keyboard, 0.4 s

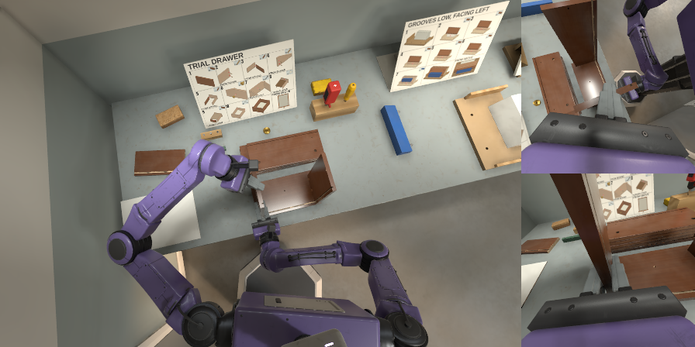R -14 1079 144, -22 33 92, 97 0 23, 17. L -17 836 170, 59 78 -18, -29 -1 -96, 0. Base. Camera 2008, -1 97 24, 100 1 0

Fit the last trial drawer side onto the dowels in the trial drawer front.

R> f6 x16 L> f9
